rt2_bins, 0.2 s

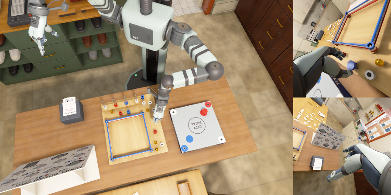R 519 -216 534, 0 0 -100, 100 0 0, 61, tips 13 -11 103, 13 89 104, 5 36 63, -8 34 55. L 490 243 66, 0 0 -100, -99 -15 -1, 44, tips 12 -11 105, 20 -67 105, 5 -68 105, -8 -34 55. Base. Camera 829 333 1137, -37 -16 -92, -38 92 -1

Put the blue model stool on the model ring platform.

0 128 128 128 128 128 128 62 128 128 128 128 128 128 128 128 128 128 128 128 128 128 114 128 128 128 115 128 128 128 128 128 128 128 128 128 128 128 128 128 128 128
